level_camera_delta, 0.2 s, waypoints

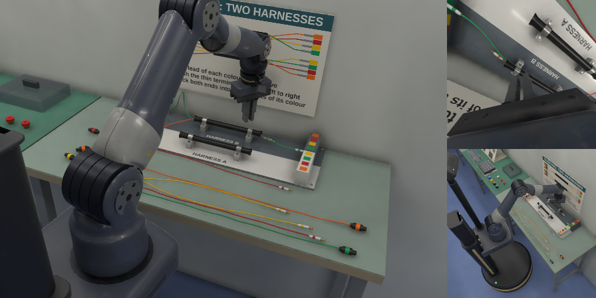R 107 599 1083, 1 100 7, -86 4 -51, 9. Base. Camera 691, 3 55 83, 100 -6 0

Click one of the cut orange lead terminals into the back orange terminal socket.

R527504492498464498501 B500500500
